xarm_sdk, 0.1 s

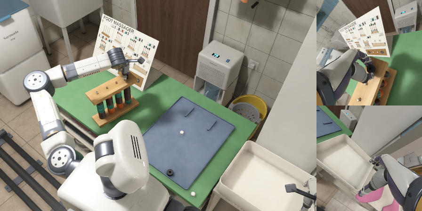R 354 -517 272, 0 0 -100, 100 0 0, 96, tips 15 -12 123, 21 106 124, 4 106 125, -13 107 122, -28 104 102. L 615 353 219, -1 0 -100, -88 -48 1, 22, tips 15 -27 124, 23 -65 126, 6 -65 125, -10 -40 62, -21 -40 56. Base. Camera -203 -269 1186, 57 31 -76, 48 -88 0
right.set_servo_cartesian([353.8, -517.4, 272.3, 179.9, 0.0, 90.0])
right.set_gripper_position(850)
right.move_thumb(14.9, -12.0, 123.1)
right.move_index(21.1, 105.6, 124.2)
right.move_middle(3.9, 106.3, 125.3)
right.move_ring(-12.6, 106.7, 121.6)
right.move_little(-28.1, 104.4, 102.2)
left.set_servo_cartesian([614.9, 353.3, 219.2, 179.6, 0.5, -61.2])
left.set_gripper_position(199)
left.move_thumb(14.8, -27.2, 124.3)
left.move_index(23.4, -64.7, 125.7)
left.move_middle(5.7, -64.7, 125.2)
left.move_ring(-9.9, -40.1, 61.9)
left.move_little(-20.9, -39.6, 56.1)
base.move(0.0, 0.0, 0.0)

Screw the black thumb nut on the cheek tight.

right.set_servo_cartesian([354.3, -517.9, 271.9, 180.0, 0.0, 90.0])
left.set_servo_cartesian([614.9, 351.7, 219.1, 179.7, 0.0, -88.9])
left.set_gripper_position(67)
left.move_thumb(16.0, -36.7, 122.2)
left.move_index(22.6, -58.8, 124.1)
left.move_middle(5.8, -61.2, 124.1)
left.move_ring(-9.9, -40.1, 58.9)
left.move_little(-20.7, -40.1, 54.7)
base.move(0.0, 0.1, 0.0)
